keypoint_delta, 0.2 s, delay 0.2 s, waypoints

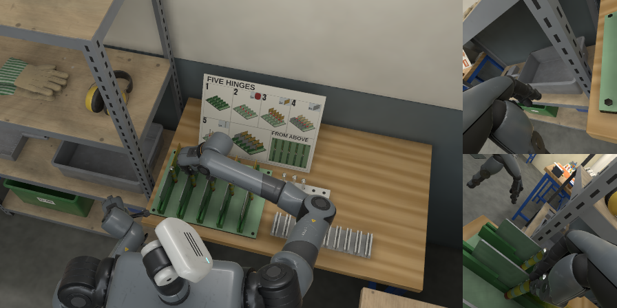R -179 1413 760, 0 100 6, -97 -1 26, 0, tips 17 38 123, 24 52 125, 6 55 125, -14 43 57. L -409 1480 626, 0 100 0, 48 0 -88, 96, tips 17 13 122, 29 -106 123, 6 -107 125, -18 -107 121. Base. Camera 1537, -3 86 50, 100 3 0

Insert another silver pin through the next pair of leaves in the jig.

R500505499501500501501499501t500503499i500497498m500496498r500500500 L500500500 B500500500
